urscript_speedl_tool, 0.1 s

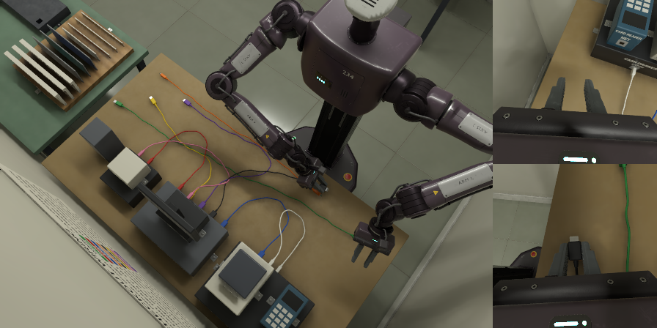R 269 1438 456, 57 77 -30, -47 0 -88, 20. L 337 1254 156, -28 76 -58, -91 -1 42, 29. Base. Camera 1475, -1 93 36, 100 1 0

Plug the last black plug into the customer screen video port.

speedl(in_tool([0.081, 0.156, -0.191, -0.33, 0.01, 0.39]), a=5) # right
rq_move(255) # right
speedl(in_tool([0.000, 0.000, 0.000, 0.00, 0.00, 0.00]), a=5) # left
rq_move(188) # left
set_base([0.000, 0.000, 0.00])
